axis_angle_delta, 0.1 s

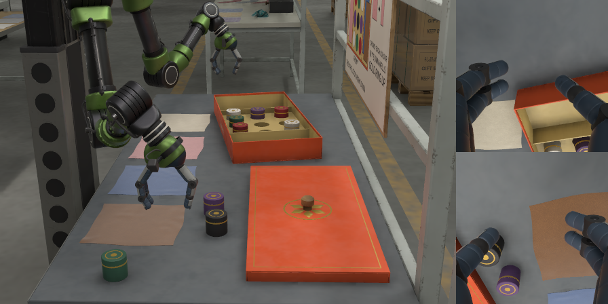R 361 -619 912, 0 1 -100, -100 2 0, 71, tips 0 -45 146, 12 43 147, -12 43 147. L 344 578 944, 0 1 -100, 100 -10 0, 50, tips 0 34 145, 12 -33 147, -12 -33 147. Base. Camera 656 -1844 1480, -12 93 -34, 99 12 -2

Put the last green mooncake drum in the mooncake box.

right position: -3.6 -5.7 -0.8; rotation: -0.12 0.01 -0.99 6.0; gripper: 7.2; thumb: 0.0 0.0 0.0; index: 0.0 0.0 0.0; middle: 0.0 -0.1 0.0
left position: 0.0 0.0 0.0; gripper: 5.0; thumb: 0.0 0.0 0.0; index: 0.0 0.1 0.0; middle: 0.0 0.1 0.0
base: 0.0 0.0 0.0
